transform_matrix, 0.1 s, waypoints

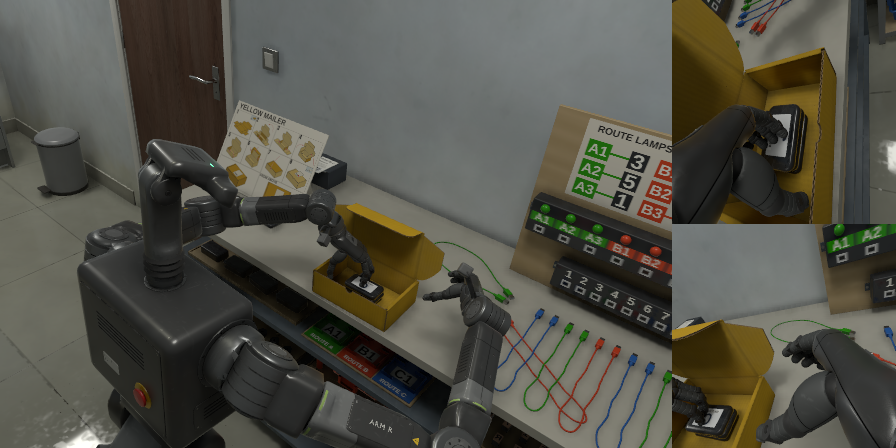R 590 -237 1009, 9 83 -55, 100 -6 8, 88, tips 15 -4 124, 21 99 126, 4 99 126, -12 99 121, -28 99 105. L 542 9 918, -7 10 -99, -61 78 12, 71, tips 15 -4 124, 21 -89 126, 4 -90 125, -13 -90 122, -28 -92 108. Base. Camera -350 -652 1805, 66 52 -54, 66 -75 7
right matrix: -0.030 0.995 0.095 0.590 0.551 -0.063 0.832 -0.237 0.834 0.077 -0.546 1.009; gripper: 0.088; thumb: 0.015 -0.004 0.124; index: 0.021 0.099 0.126; middle: 0.004 0.099 0.126; ring: -0.012 0.099 0.121; little: -0.028 0.099 0.105
left matrix: -0.789 -0.610 -0.070 0.542 -0.614 0.783 0.097 0.009 -0.005 0.120 -0.993 0.918; gripper: 0.071; thumb: 0.015 -0.004 0.124; index: 0.021 -0.089 0.126; middle: 0.004 -0.090 0.125; ring: -0.013 -0.090 0.122; little: -0.028 -0.092 0.108
base: 0.000 0.000 0.000

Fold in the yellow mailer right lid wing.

right matrix: 0.008 0.999 0.048 0.620 0.448 -0.046 0.893 -0.225 0.894 0.015 -0.448 1.000; gripper: 0.089; thumb: 0.015 -0.005 0.124; ring: -0.013 0.101 0.122; little: -0.028 0.100 0.105
left matrix: -0.785 -0.614 -0.084 0.541 -0.619 0.777 0.111 0.011 -0.003 0.139 -0.990 0.911; gripper: 0.073; index: 0.021 -0.090 0.125; middle: 0.004 -0.093 0.126; ring: -0.013 -0.089 0.122
base: 0.000 -0.001 0.001
